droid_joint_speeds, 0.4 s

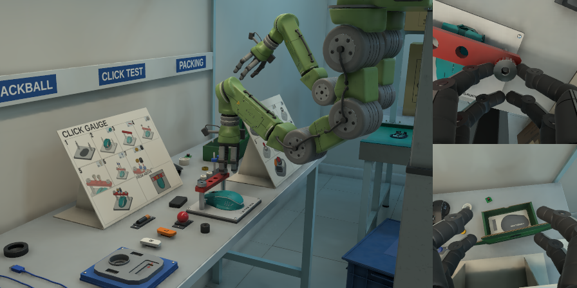R joints 22 -1 77 67 57 -128 126, 603 -352 365, 67 -6 -74, -9 -100 0, 74, tips 18 -45 146, 18 45 147, -18 45 147, -18 -45 147. L joints -18 -7 50 76 76 -165 -159, 468 70 100, 0 -1 -100, 29 -96 1, 23, tips 18 19 147, 18 -19 147, -18 -7 143, -18 9 143. Torso joints 716. Base. Camera -142 1380 562, 43 -86 -25, -89 -45 1

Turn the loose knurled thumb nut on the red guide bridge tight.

[0.00, 0.00, 0.00, 0.00, 0.00, 0.00, 0.00, 0.41, 0.000, 0.000, 0.000, 0.000, 0.000, 0.000, 0.000, 0.000, 0.000, 0.000, 0.000, 0.000, 0.00, -0.01, 0.02, -0.01, -0.01, 0.01, -0.07, 0.77, 0.000, 0.019, 0.004, 0.000, -0.024, 0.005, 0.000, -0.010, 0.000, 0.000, 0.006, 0.000, 0.000, 0.000, 0.000, 0.000]
